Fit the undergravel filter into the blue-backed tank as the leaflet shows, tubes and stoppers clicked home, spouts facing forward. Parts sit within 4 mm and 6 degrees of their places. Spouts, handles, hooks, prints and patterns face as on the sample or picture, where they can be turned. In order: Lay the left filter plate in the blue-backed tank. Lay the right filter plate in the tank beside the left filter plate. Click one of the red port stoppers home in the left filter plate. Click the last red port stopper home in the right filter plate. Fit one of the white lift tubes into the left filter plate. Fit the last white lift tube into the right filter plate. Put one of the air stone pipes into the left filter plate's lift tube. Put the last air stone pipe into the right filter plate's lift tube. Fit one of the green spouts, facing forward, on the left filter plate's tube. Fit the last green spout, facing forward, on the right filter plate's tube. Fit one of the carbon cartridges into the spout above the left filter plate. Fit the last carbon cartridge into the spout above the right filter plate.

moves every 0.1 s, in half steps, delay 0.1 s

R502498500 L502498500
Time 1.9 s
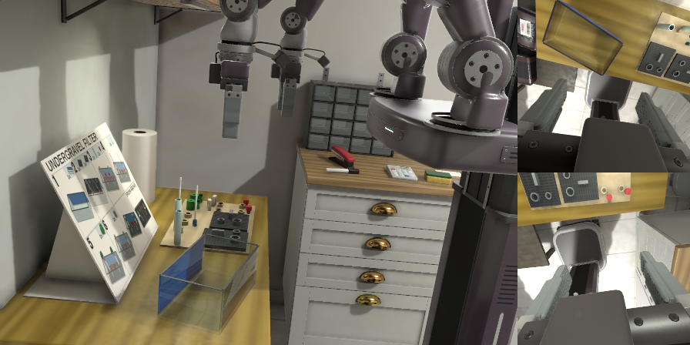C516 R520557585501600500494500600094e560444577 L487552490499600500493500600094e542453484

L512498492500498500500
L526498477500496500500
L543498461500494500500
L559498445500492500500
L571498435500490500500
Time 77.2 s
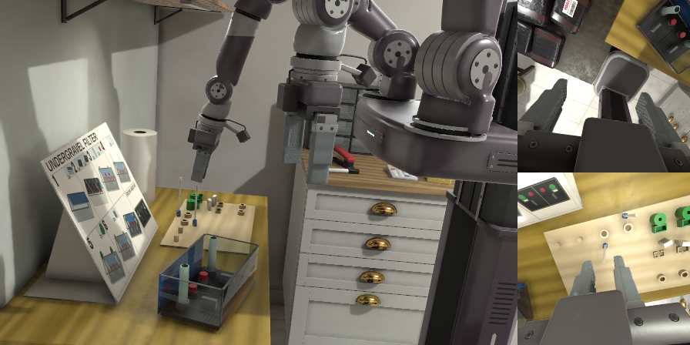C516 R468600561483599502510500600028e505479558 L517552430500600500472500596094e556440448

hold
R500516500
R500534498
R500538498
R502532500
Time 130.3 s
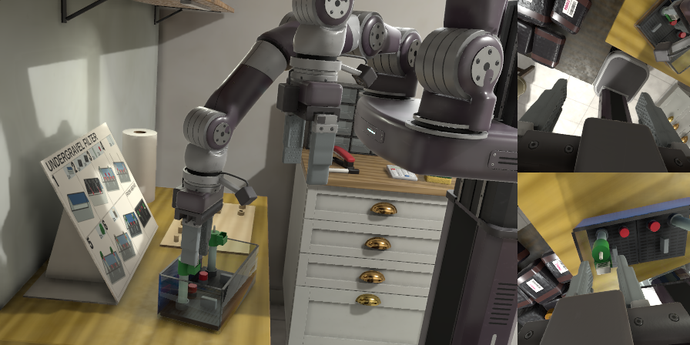C516 R478605459496600501531500595034e520506498 L517552429500600500472500596094e556441449

R502482504500498500500
R503466510500496500504
R502458526500494500500
R501460544500494500500
R501476552500494500500
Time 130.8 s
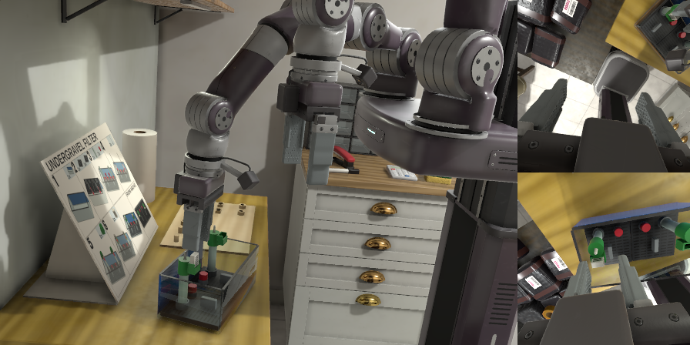C516 R478596466496600501527501596038e520496500 L517552429500600500472500596094e556441449

R499490556500494500500
R498498568500492498500
R497498584500490498500
R498498598502488500500
R499500606502488500500
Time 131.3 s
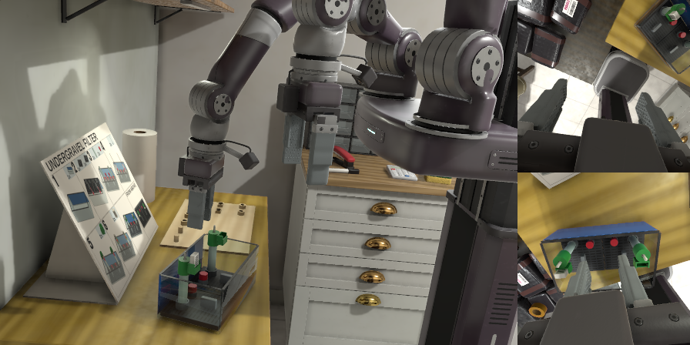C516 R477596485497600500519501598038e516485510 L517552429500600500472500596094e556441449

R499502608500488498500
R499502610500488498500
R499502610502488500500
R497502608502488500500
R497504608502486500500
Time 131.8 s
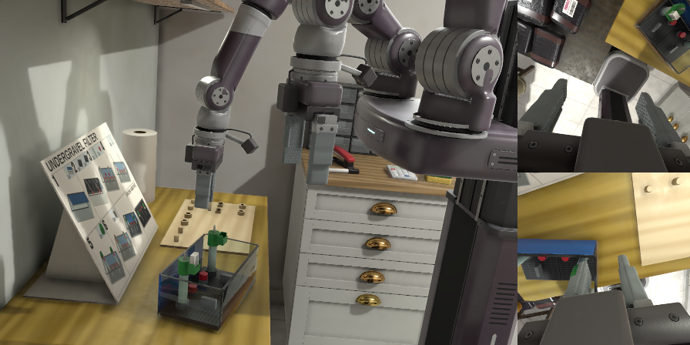C516 R476597514498600499507501600038e511479527 L517552429500600500472500596094e556441448

R497506610502488500500
R497506610502488500500
R499508608502488500500
R497508608502488500500
R499510608502488498500
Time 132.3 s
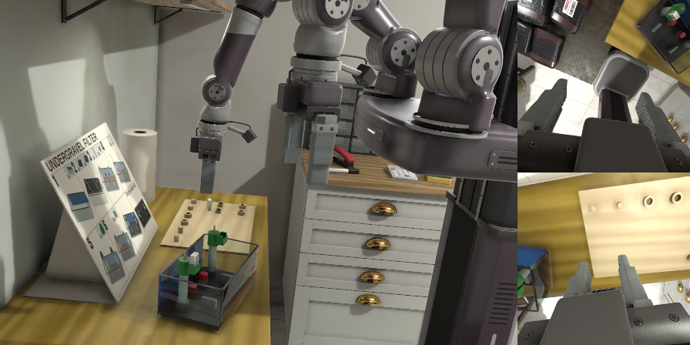C516 R476600546499600499494501600038e507479547 L517552430500600500472500596094e556441448

R497514608502486500500
R497516608502486500500
R497520608502488500500
R497524606502488500500
R498532604504488500500
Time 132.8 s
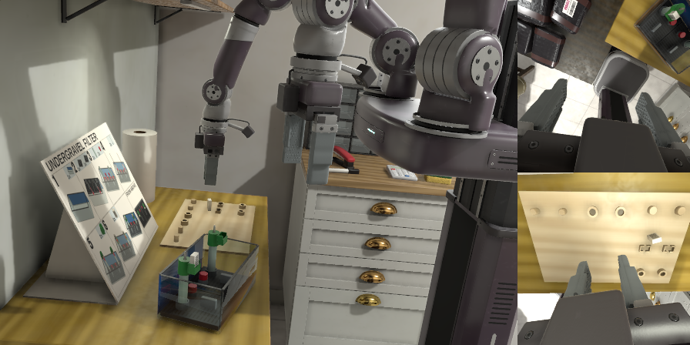C516 R475605573499600499483501598038e505484567 L517552430500600500472500596094e556441449

R498540598504488500500
R497550584502488500500e490554559 Le498502500
R498556562502490500500
R498548534502494500500
R499534512502496500500
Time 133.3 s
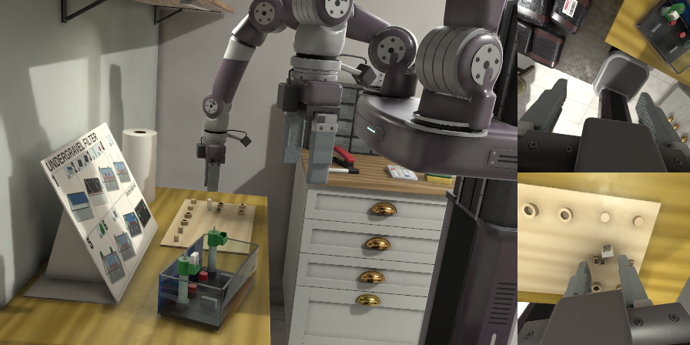C516 R474618592501600499473501596038e504498581 L517552430500600500472500596094e556441449

R500516502
hold
hold
hold
R502500500
hold
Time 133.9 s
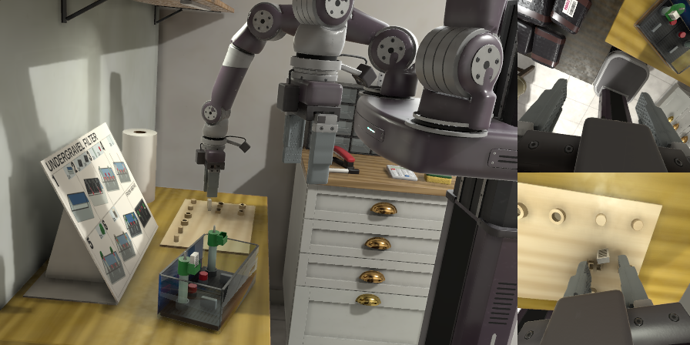C516 R474620592500600500472500596038e504500581 L517552430500600500472500596094e556441449

R502500498
hold
hold
hold
R502512500
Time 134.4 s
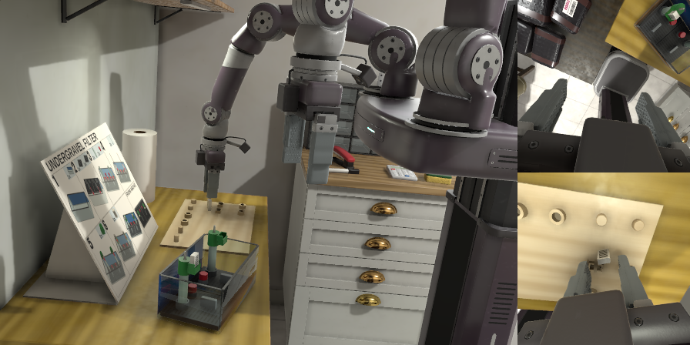C516 R474620592500600500472500596038e503501581 L517552430500600500472500596094e556441449

R502524500
R502528500
R502524498500500502500
R502514498
hold
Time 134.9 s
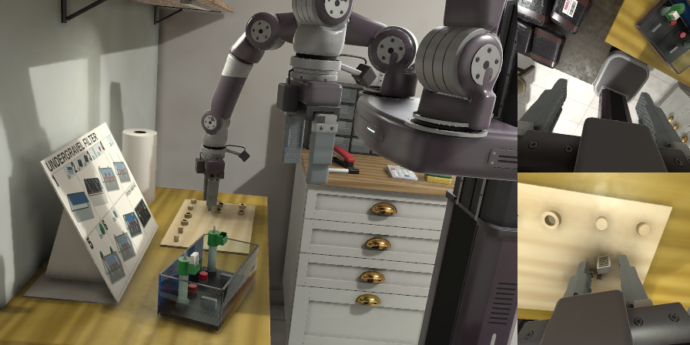C516 R474627592500600500472500596038e503507581 L517552430500600500472500596094e556441449

hold
R502498500500500500461
hold
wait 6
R500496500
hold
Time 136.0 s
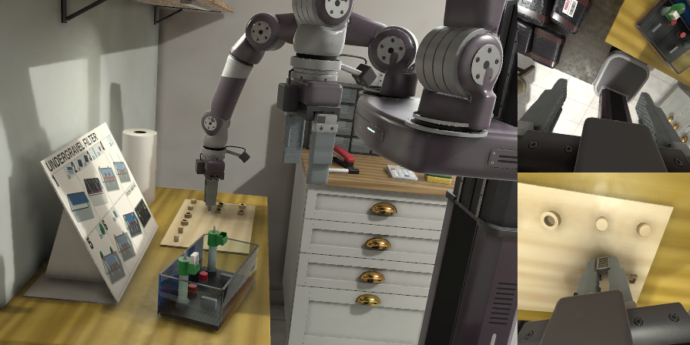C516 R474627592500600500472500596016e503507581 L517552430500600500472500596094e556441449

hold
hold
R502484500
R502468498500502500500
R504452492500506500500
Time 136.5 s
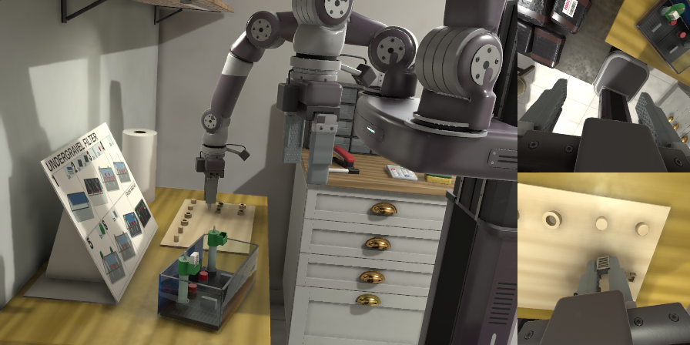C516 R474623592500600500473500596016e503503581 L517552430500600500472500596094e556441449

R505440482500508500500
R508428461500512500500
R510426439500514498500
R513432419498514498500
R516446409498514498500
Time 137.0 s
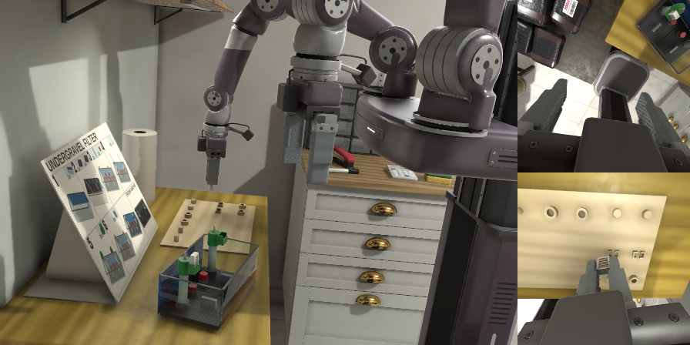C516 R476606579499600500484499599016e505485571 L517552430500600500472500596094e556441449

R516458403498516500500
R516466399498516500500
R518472397498516498500
R518478395498516498500
R518482395498516500500
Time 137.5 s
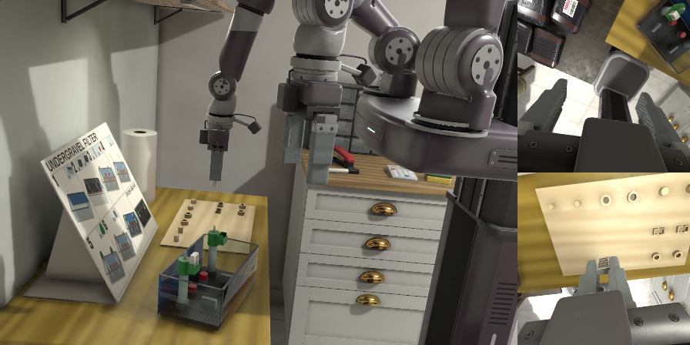C516 R480597552500600501499499600016e507475552 L517552430500600500472500596094e556441449

R517484393498516500500
R517488393498514500500
R517490393498514500500
R517492393498516500500
R518494395498516498500
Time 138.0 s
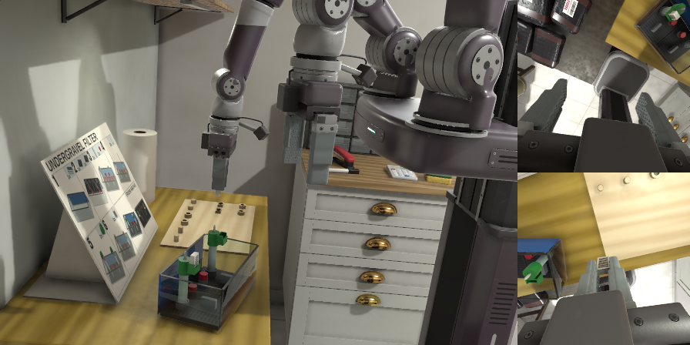C516 R484594523499600501514499599016e512473532 L517552429500600500472500596094e556441449

R518496399498514498500
R516498405498514500500
R513498423498512500500
R512500437498510500500
R511506443498508500500
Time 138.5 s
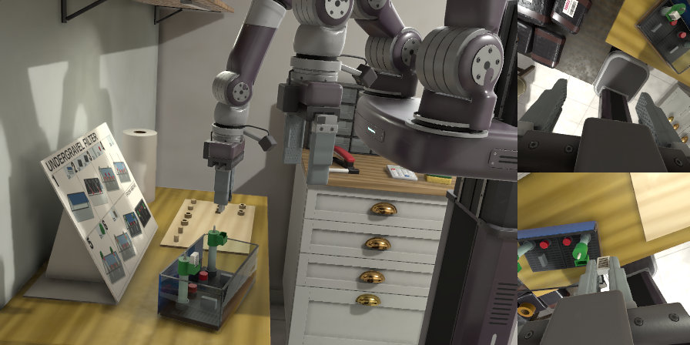C516 R488594499500600501526499597016e517475517 L517552429500600500472500596094e556441449

R509510447498508500500
R508518463498506500500
R503522484498504500500
R502514496
hold
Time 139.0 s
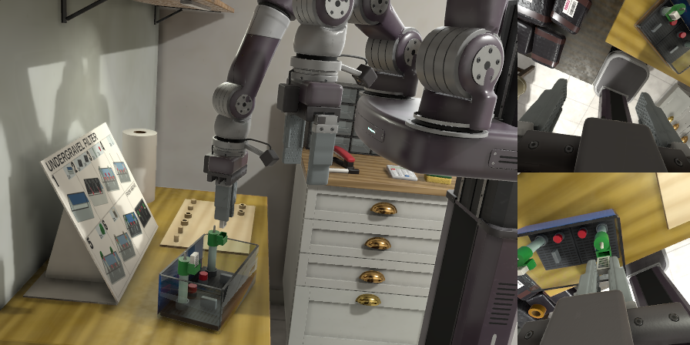C516 R488598492500600500530500595016e518480512 L517552429500600500472500596094e556441449

hold
hold
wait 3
R502498504
hold
hold
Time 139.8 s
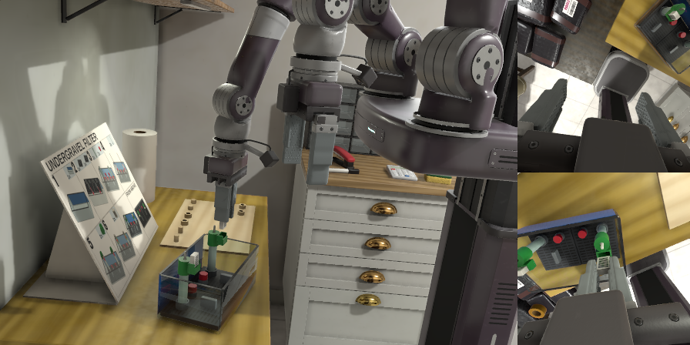C516 R488598492500600500530500595016e518480512 L517552429500600500472500596094e556441449

hold
R504508502
R504516500
R504516500
R502512502
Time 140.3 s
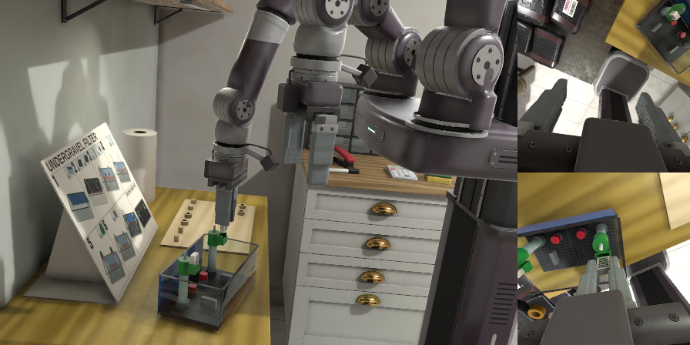C516 R489601492500600500530500595016e517482511 L517552429500600500472500596094e556441449

R500510502500502500500
R498506502
R498506504
R500510502
R502512502
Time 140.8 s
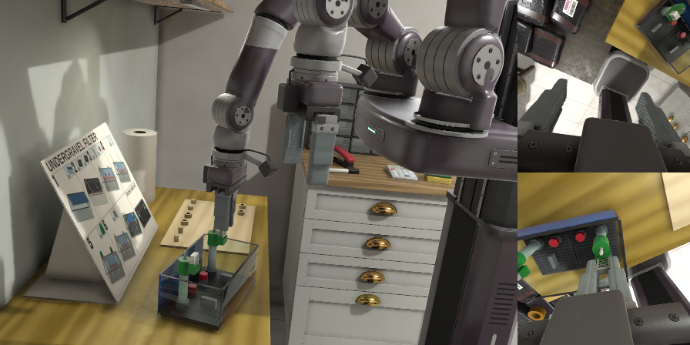C516 R488603492500600500531500595016e516485511 L517552429500600500472500596094e556441449

R502514502
R502518502
R502518502
R502512502
hold
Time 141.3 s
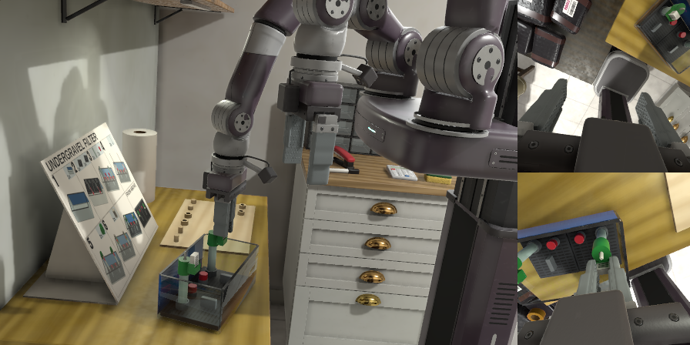C516 R489606492500600501531500595016e516487510 L517552429500600500472500596094e556441448

hold
hold
R500504504498500496500
R500500504498498492500
R500498502
R502498502500500498518
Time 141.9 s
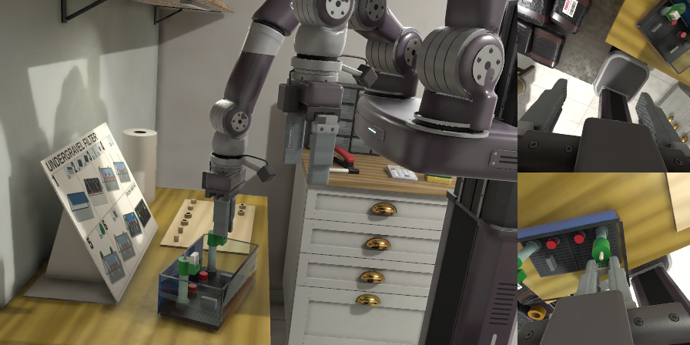C516 R488605492503600499530500595016e515487511 L517553429500600500472500596094e556441449

R502498502
hold
hold
R502496502
R502482502
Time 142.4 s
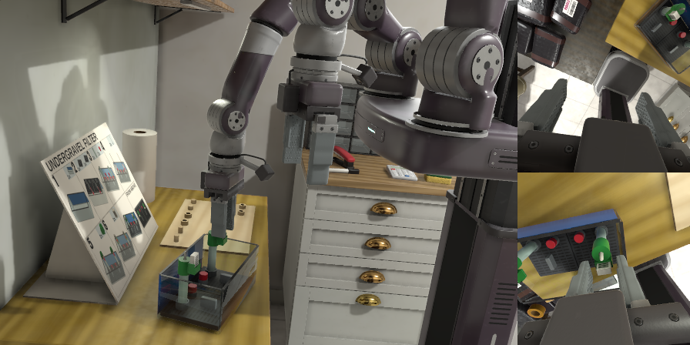C516 R488605492504600499531499595034e515487511 L517552429500600500472500596094e556441449

R502466502
R502458500
R504452496500500500507
R507444480500500502500
R512438461
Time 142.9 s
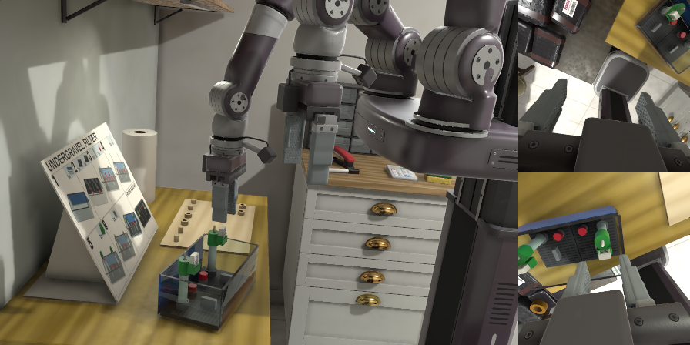C516 R489594490503600499531500595041e519478512 L517552429500600500472500596094e556441449

R519450443500498502500
R520470435500498502500
R518486441500500502500
R515496453500500502500
R510504469
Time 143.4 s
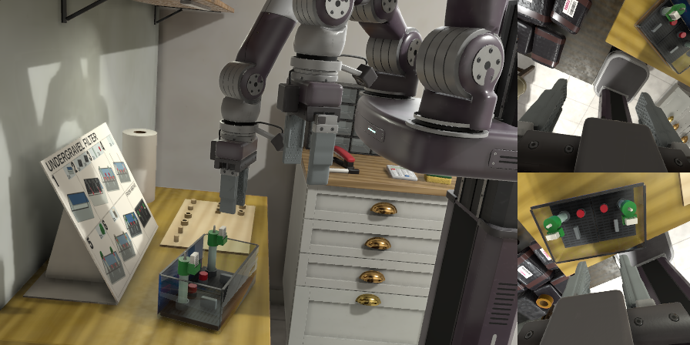C516 R493586474500600500530500595041e526475505 L517552429500600500472500596094e556441449

R507512484
hold
R502502500
hold
hold
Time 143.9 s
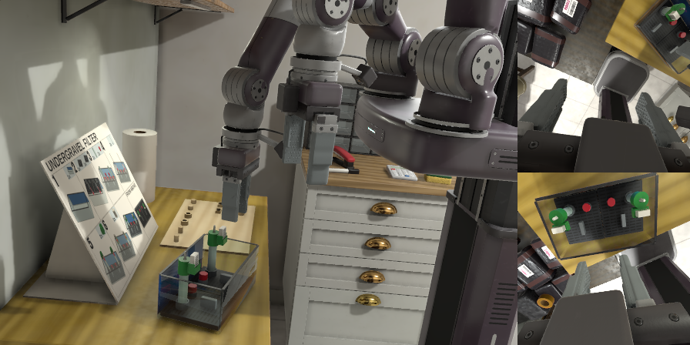C516 R494588472500600500530500595041e526477503 L517552429500600500472500596094e556441449

hold
hold
hold
hold
hold
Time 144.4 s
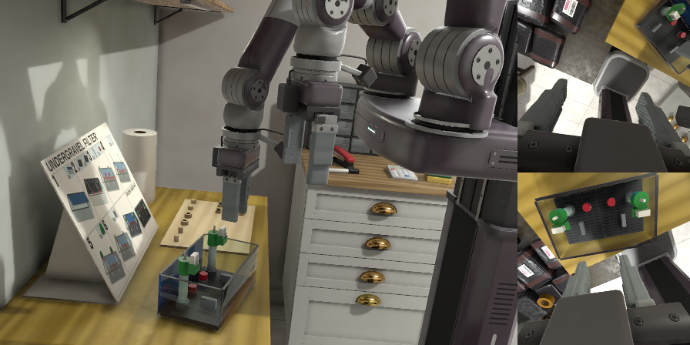C516 R494588472500600500530500595041e526477503 L517552429500600500472500596094e556441449

done
